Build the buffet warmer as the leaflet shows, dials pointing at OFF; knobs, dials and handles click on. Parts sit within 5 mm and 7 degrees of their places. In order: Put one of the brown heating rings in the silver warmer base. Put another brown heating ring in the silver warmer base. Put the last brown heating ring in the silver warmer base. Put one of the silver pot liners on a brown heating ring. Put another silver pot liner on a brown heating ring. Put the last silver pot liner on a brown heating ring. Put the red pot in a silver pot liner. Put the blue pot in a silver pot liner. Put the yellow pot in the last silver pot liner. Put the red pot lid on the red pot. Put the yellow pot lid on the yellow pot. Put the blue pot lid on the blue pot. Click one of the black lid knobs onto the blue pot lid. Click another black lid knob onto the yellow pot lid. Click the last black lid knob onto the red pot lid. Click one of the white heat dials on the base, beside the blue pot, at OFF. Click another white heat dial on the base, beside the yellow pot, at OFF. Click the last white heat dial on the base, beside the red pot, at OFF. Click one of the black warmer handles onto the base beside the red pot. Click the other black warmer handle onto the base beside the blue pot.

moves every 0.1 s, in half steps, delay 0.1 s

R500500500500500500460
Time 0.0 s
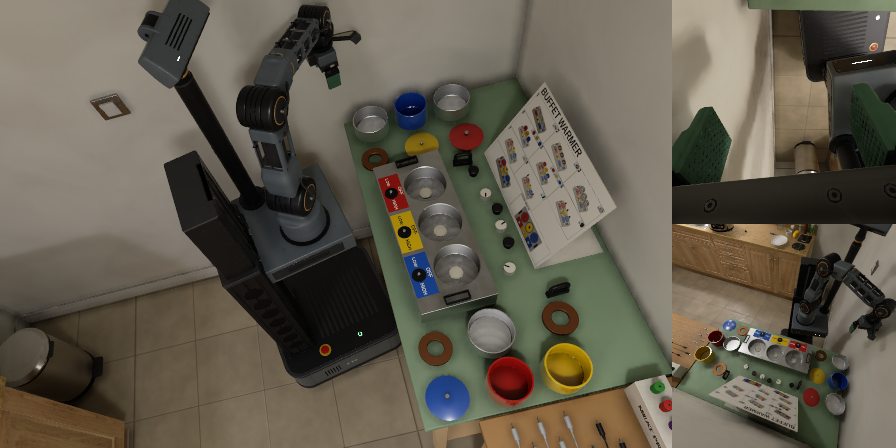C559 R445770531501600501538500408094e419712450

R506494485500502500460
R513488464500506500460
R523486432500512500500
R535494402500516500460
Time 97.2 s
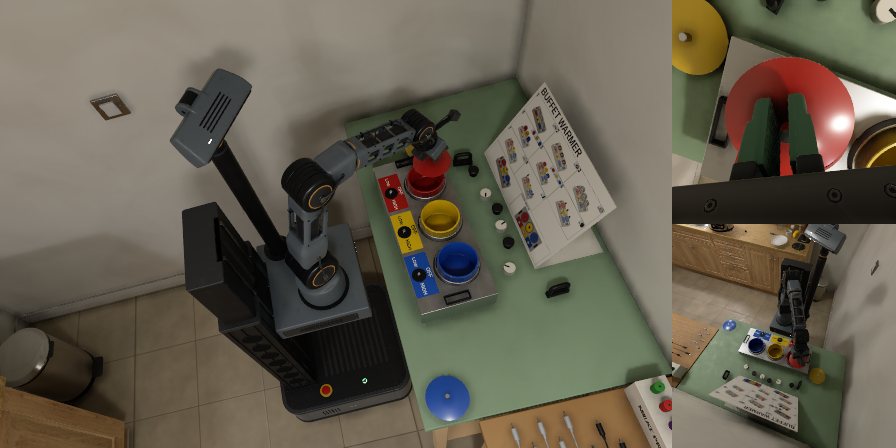C559 R517805472526594524568500427011e442736411

R480518472
hold
hold
hold
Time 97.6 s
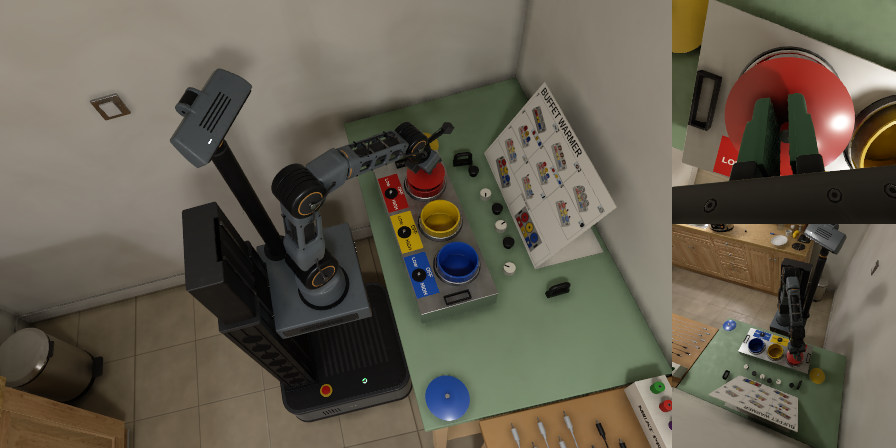C559 R513808467525594523568500427011e437735406

hold
R500508500
R498516500
R498516500
R500514500
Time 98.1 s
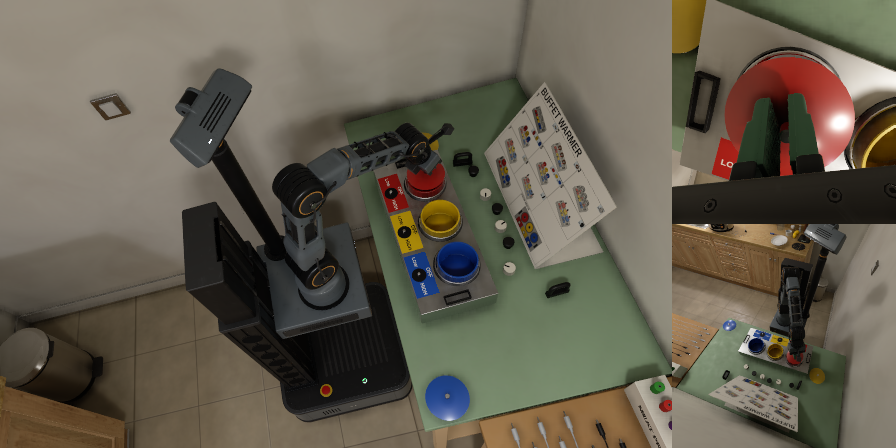C559 R513809467525594523568500427011e437735407

R500514500
R500512500
R500506498
hold
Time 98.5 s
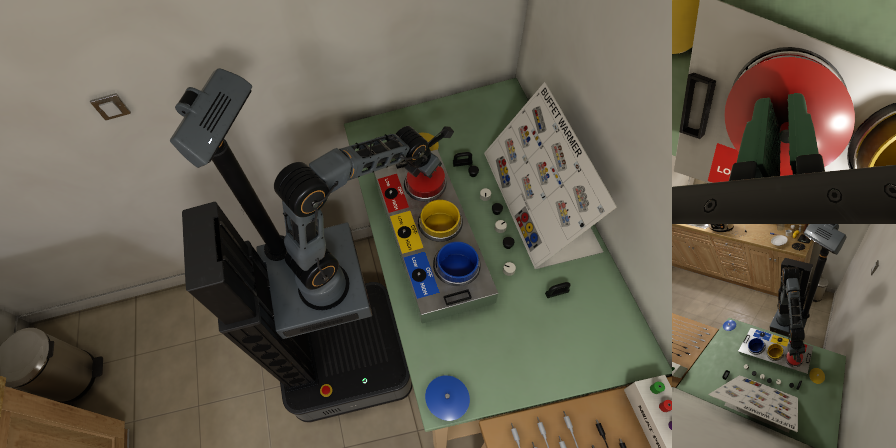C559 R513812467525594523568500427011e438735407

R500500500
hold
R500500500500500500513
hold
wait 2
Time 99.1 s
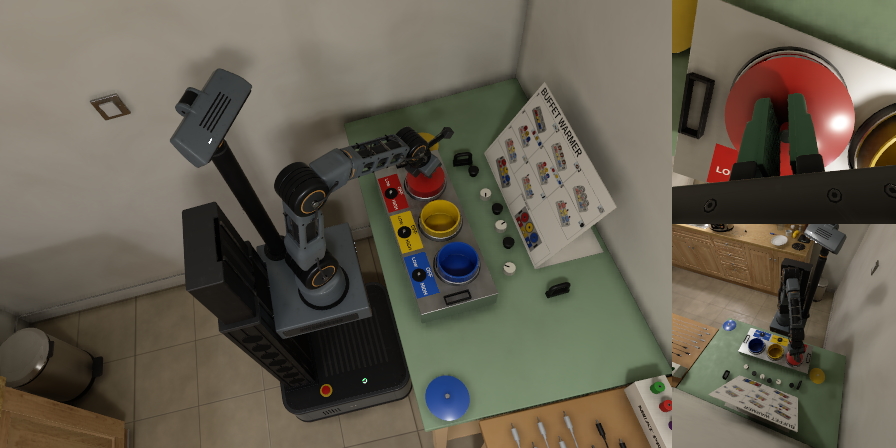C559 R513813467525594523568500427011e438735407

hold
hold
hold
hold
R500480500500500500510
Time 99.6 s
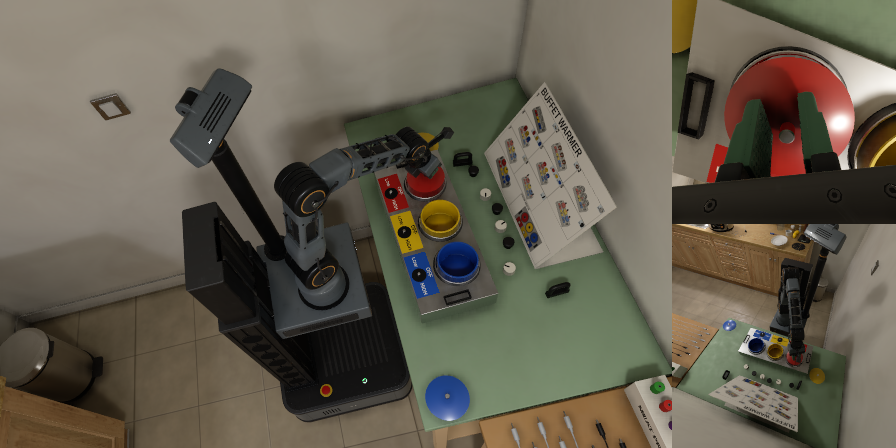C559 R513813467525594523568500427024e438735407

R499462508
R498468543495504505500
R497490581489508512500
R496516602486510516500
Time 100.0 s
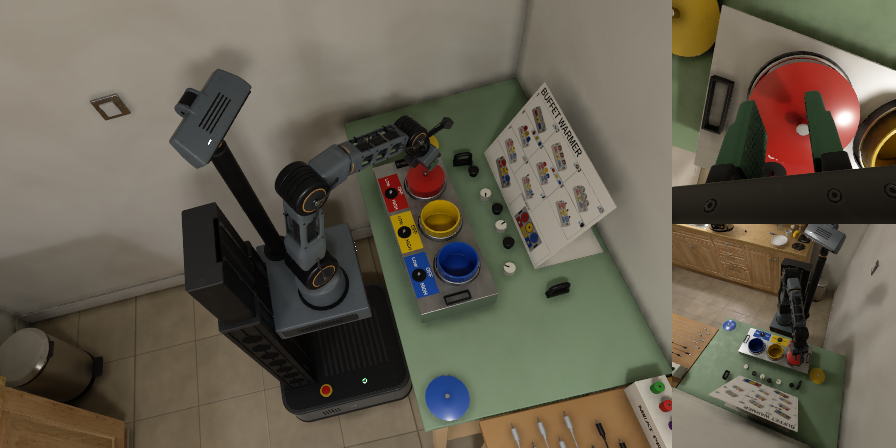C559 R512807473523595520566500425034e438735409

R494536604486510516500
R495556598488510516500
R494570592488510518500
R494574588488510518500
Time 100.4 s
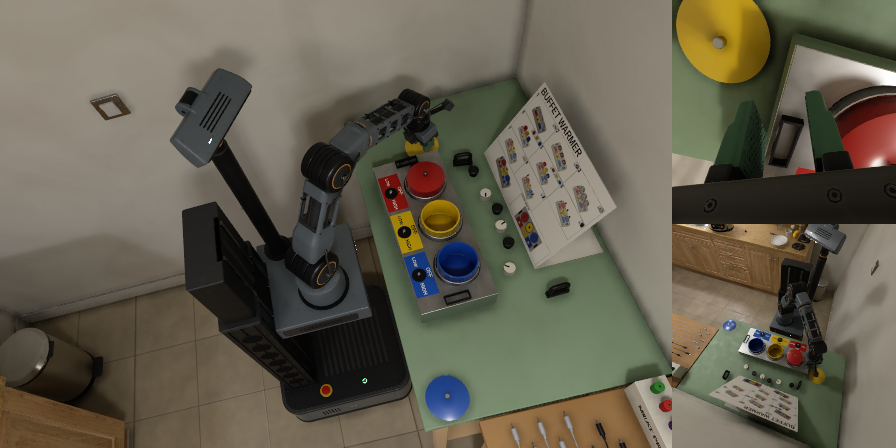C559 R511816495512599508560499420034e451743426

R495572581490510516500
R497558565494508513500
R498540547495504509500
R499520524499502504500
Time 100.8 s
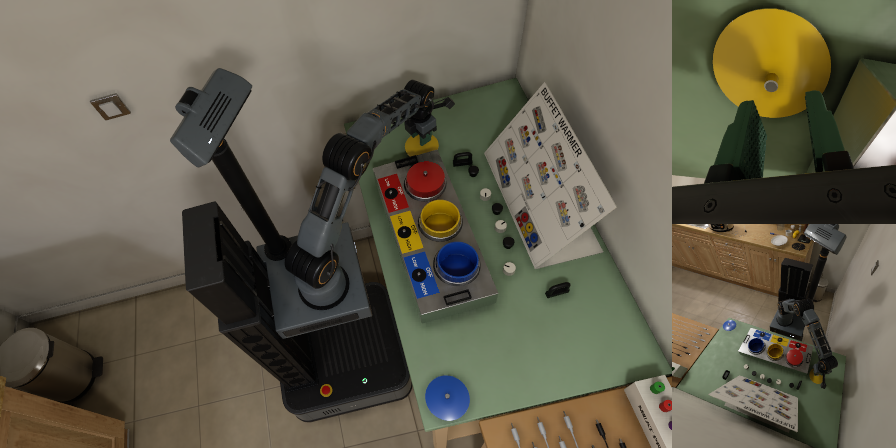C559 R510830511501600501555500416034e460757444

R499506506
hold
hold
R502518500
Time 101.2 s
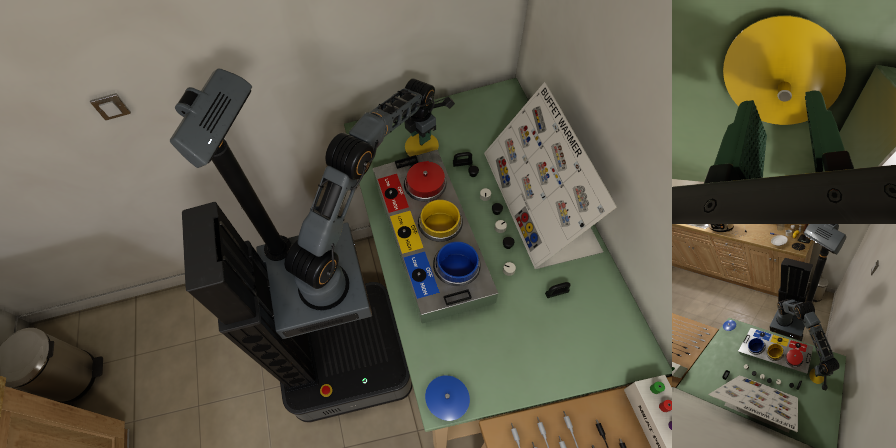C559 R510831513500600500555500416034e462761447

R504534499500500500488
R502538498
R500530498
R500518500
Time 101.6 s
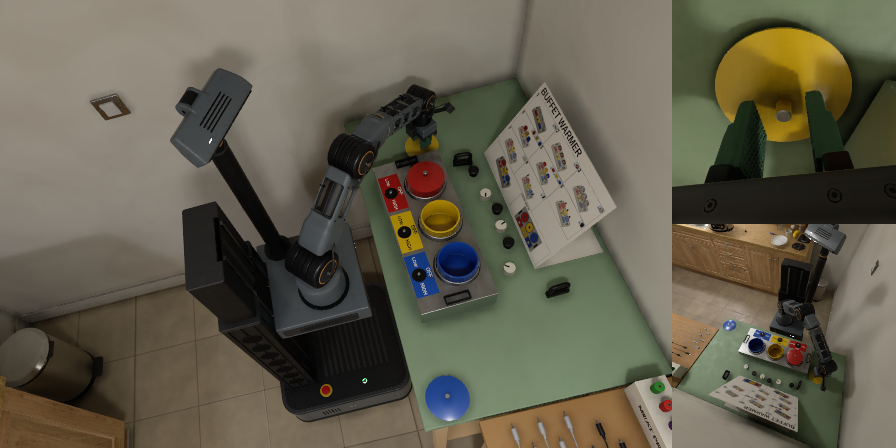C559 R510838513500600500555500416034e463762448

hold
hold
R500498498500500500478
hold
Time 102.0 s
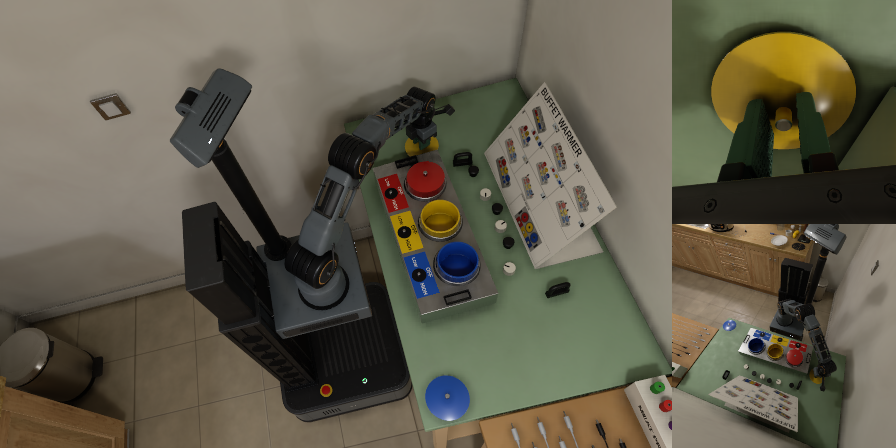C559 R510840513500600500555500416017e463763448

hold
R500500500
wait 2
R500472500
R502442498
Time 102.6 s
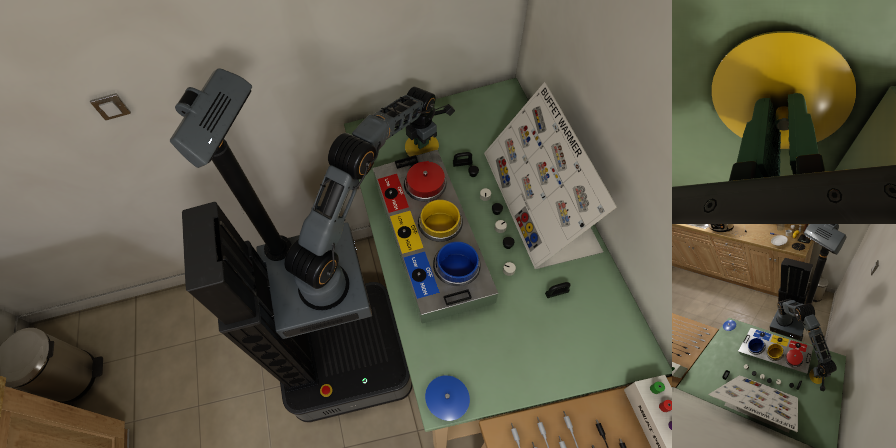C559 R510840513500600500555500416011e463763448

R500408488
R503386477
R503380463
R505388447
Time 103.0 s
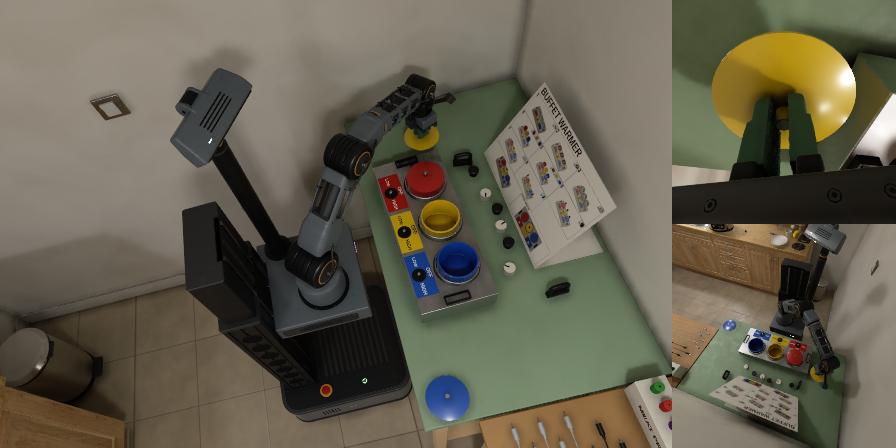C559 R511822511500600500554500416011e461757444

R507416418
R511450391
R511478377
R511492371
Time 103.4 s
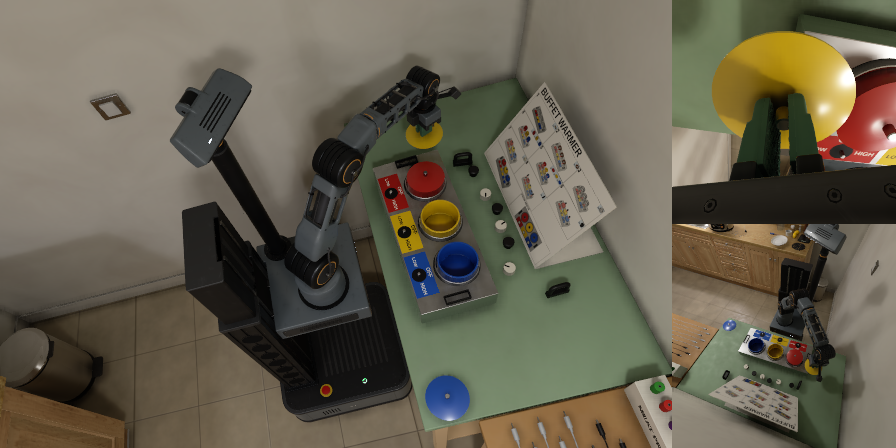C559 R512803494500600501555500416011e456746431

R511498371
R511500371
R511502371
R511502373
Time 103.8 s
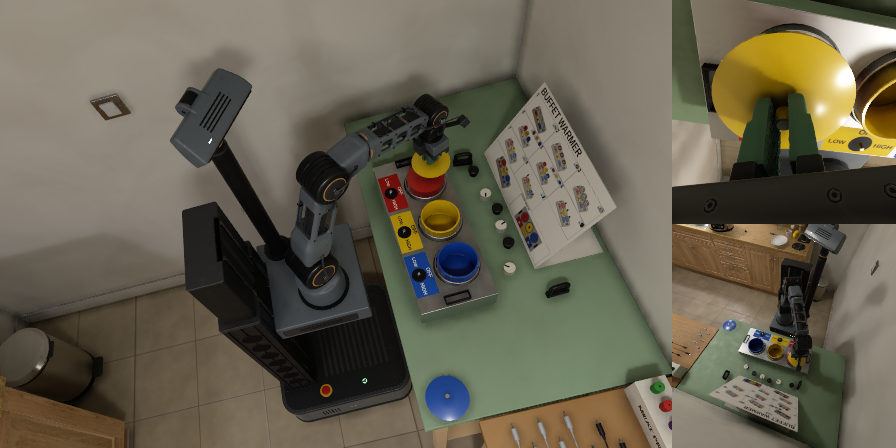C559 R515802466500600500555500416011e448738415

R511508375
R512516381
R508526408
R504532441
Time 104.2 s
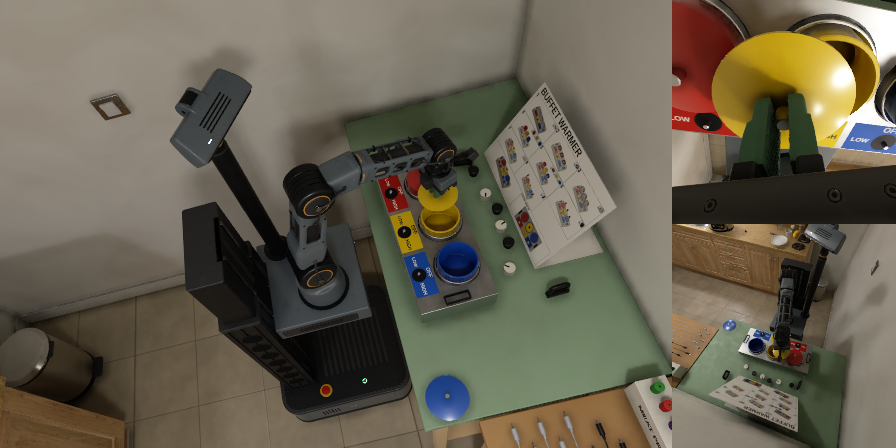C559 R517804439500600500555500416011e442735405

R502524471
hold
hold
hold
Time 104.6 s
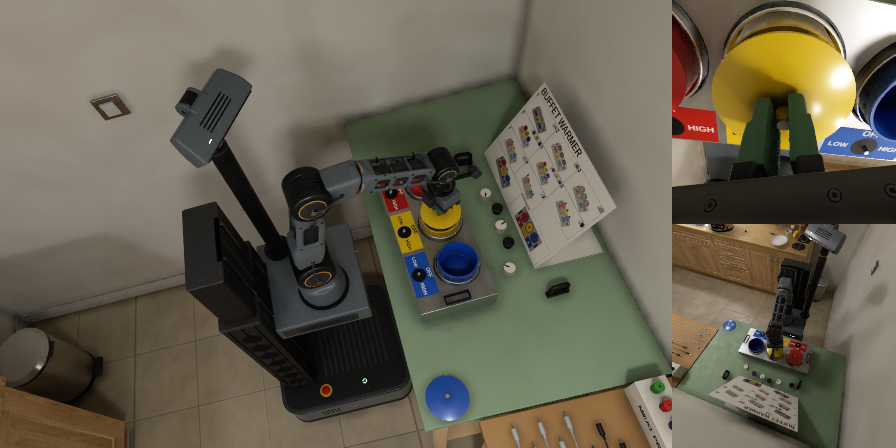C559 R518808431500600500555500416011e441735404

R500506500
R500514498
R500518498
R500516498
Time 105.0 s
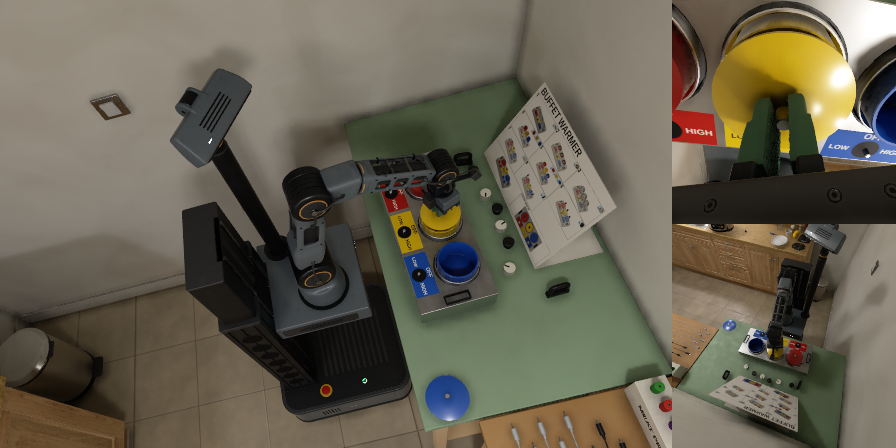C559 R518810431500600500555500416011e441735404

R500514500
R500514500
R500510500
hold
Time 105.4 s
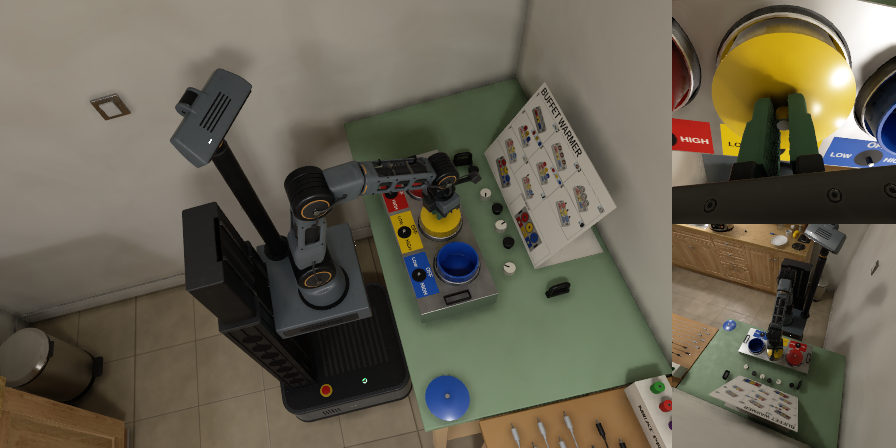C559 R518814431500600500555500416011e442735404

hold
R500502500500500500513
hold
hold
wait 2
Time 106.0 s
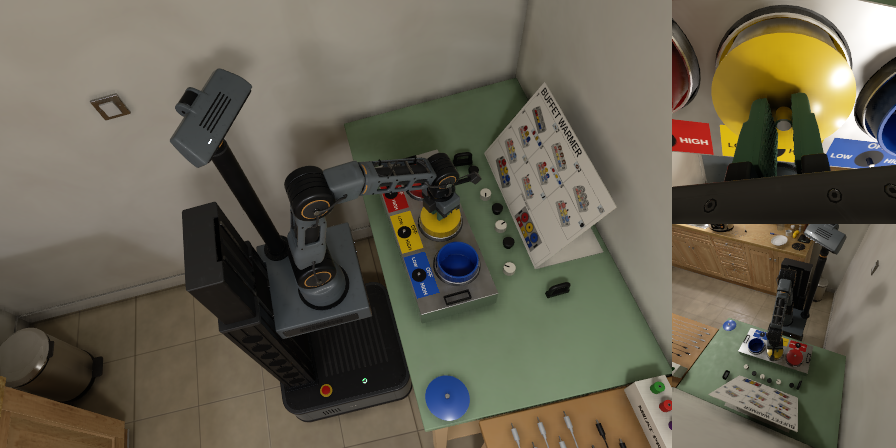C559 R518814431500600500555500416020e443735404

hold
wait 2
R500480500500500500510
R499464492
R496464458
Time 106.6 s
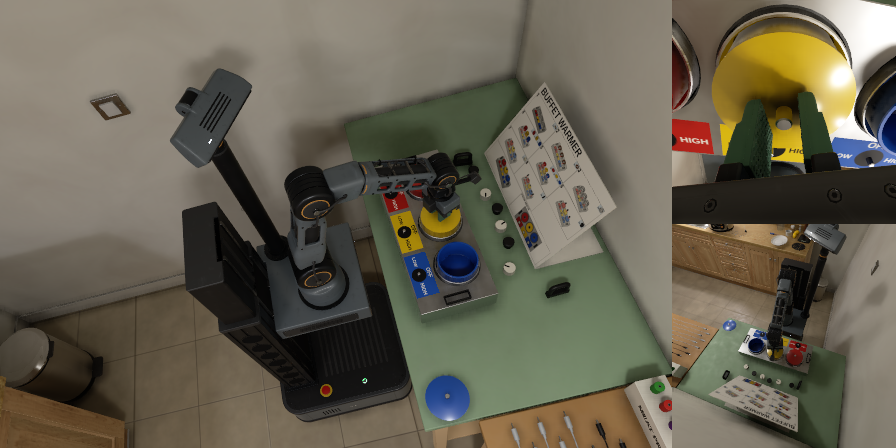C559 R518813431500600500555500416024e442735404

R495474418
R493484390
R492492380
R493494376
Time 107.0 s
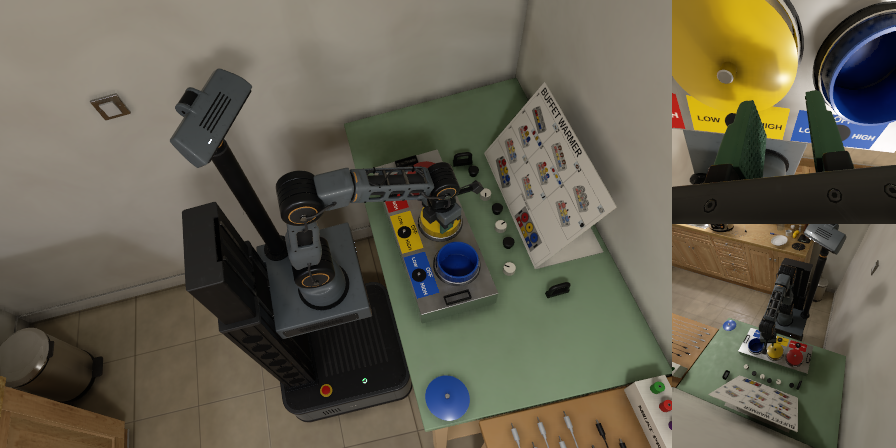C559 R517807415500600500555500416034e436734401

R493496374500500500500
R493498372
R493500374
R493500374
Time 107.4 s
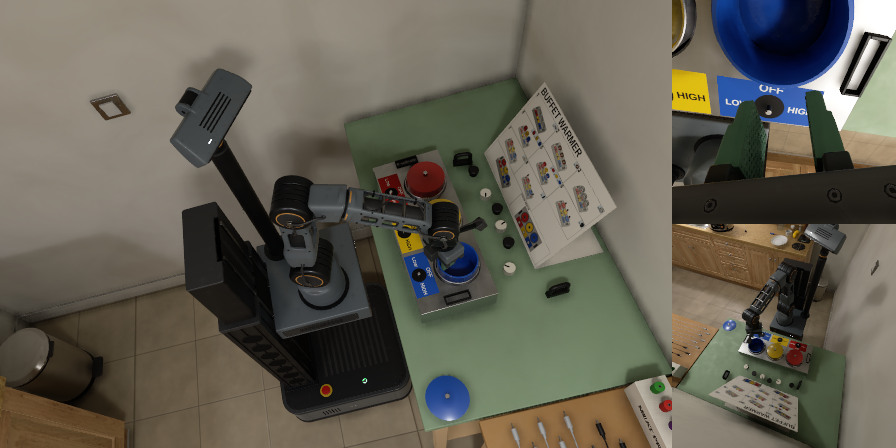C559 R515806388500600501555500416034e434734398

R493502374
R493504374500500500500
R493510374
R493524376
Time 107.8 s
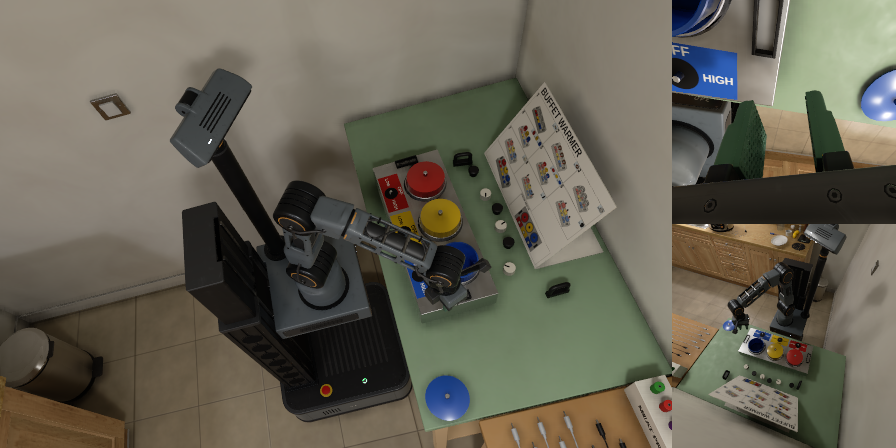C559 R513806361500600501554501416034e439735394

R492538382
R493556388
R494570394
R495578402
